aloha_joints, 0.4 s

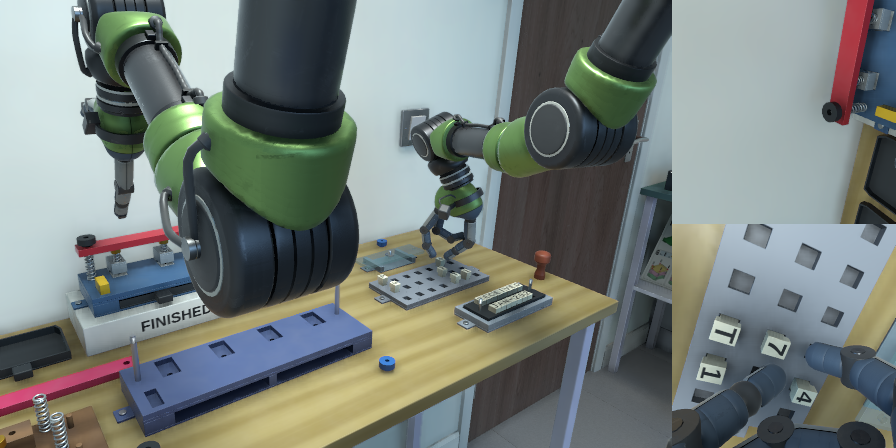R joints 15 20 65 -23 -106 -43, 540 -371 61, 16 3 -99, 87 46 16, 0, tips 0 -7 145, 12 21 146, -12 -22 98. L joints 0 9 113 0 -105 0, 636 221 303, 83 0 -55, -55 0 -83, 126, tips 0 75 145, 12 -74 147, -12 -74 147. Torso joints 842. Base. Camera -135 384 471, 77 -55 -34, -58 -82 2
[0.000, 0.151, 1.969, -0.003, -1.829, -0.002, 1.00, 0.000, 0.075, 0.145, 0.012, -0.074, 0.147, -0.012, -0.074, 0.147, 0.253, 0.342, 1.133, -0.394, -1.845, -0.755, 0.00, 0.000, -0.007, 0.145, 0.012, 0.021, 0.146, -0.012, -0.022, 0.098, 0.842, 0.000, 0.000, 0.000]

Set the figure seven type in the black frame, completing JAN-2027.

[0.000, 0.151, 1.969, -0.002, -1.829, -0.002, 1.00, 0.000, 0.075, 0.145, 0.012, -0.074, 0.147, -0.012, -0.074, 0.147, 0.214, 0.352, 1.093, -0.592, -1.664, -1.231, 0.00, 0.000, -0.008, 0.145, 0.012, 0.021, 0.146, -0.012, -0.022, 0.098, 0.842, 0.000, 0.000, 0.000]
